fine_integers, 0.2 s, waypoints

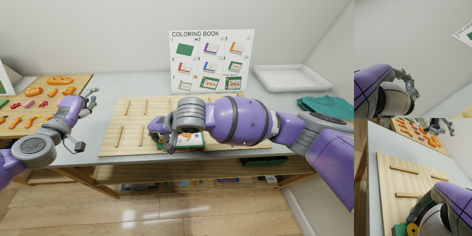R 426 40 41, 0 -1 -100, 62 78 -1, 23, tips 14 27 125, 22 64 125, 6 67 125, -11 43 56. L 552 293 114, 75 -8 -66, -66 7 -75, 0, tips 33 -78 95, 29 -110 121, 5 -40 64, -10 -38 59. Base. Head -3 49. Camera 178 -5 458, 65 -4 -76, -6 -100 0
42603,4005,4109,10323,29601,-200,2318,1369,2735,12459,2246,6447,12481,605,6657,12546,-1065,4316,5586,55241,29328,11402,-16375,18217,-8186,0,3254,-7824,9475,2898,-10990,12113,528,-4045,6397,-969,-3755,5865,0,0,0,-604,8619

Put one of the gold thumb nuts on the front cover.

42639,3947,4183,3167,31284,-49,2343,1353,2698,12463,2358,6452,12479,605,6631,12548,-1064,4208,5792,55277,29333,11390,-16378,18212,-8181,0,3249,-7827,9480,2905,-10958,12116,528,-3995,6421,-967,-3758,5857,-4,4,0,-618,8618
